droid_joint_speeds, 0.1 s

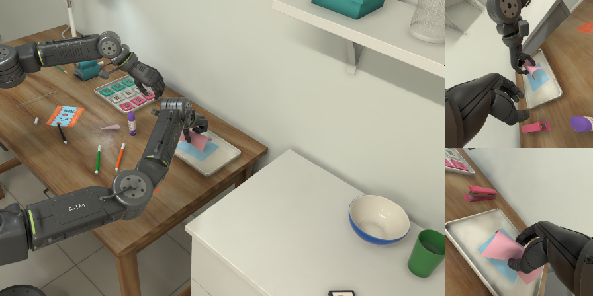R joints 80 18 -64 54 56 -63 20, 732 -114 66, 6 1 -100, 97 23 6, 26, tips 13 20 104, 20 57 105, 5 61 105, -8 34 54, -18 33 49. L joints 101 16 -94 50 110 -55 -44, 704 47 154, 31 7 -95, -36 93 -5, 24, tips 12 -21 104, 18 -57 105, 3 -57 105, -10 -58 102, -23 -60 92. Torso joints 518. Camera -10 -873 919, 58 50 -64, 68 -73 6

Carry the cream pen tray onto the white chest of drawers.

[0.04, -0.29, -0.03, -0.54, -0.14, 0.17, 0.10, 0.68, 0.000, 0.000, 0.000, 0.000, 0.000, 0.000, 0.000, 0.000, 0.000, 0.000, 0.000, 0.000, 0.000, 0.000, 0.000, -0.11, -0.22, 0.18, -0.50, 0.13, -0.19, -0.64, 0.70, 0.000, 0.000, 0.000, 0.000, 0.000, 0.000, 0.000, 0.000, 0.000, 0.000, 0.000, 0.000, 0.000, 0.000, 0.000, 0.000]
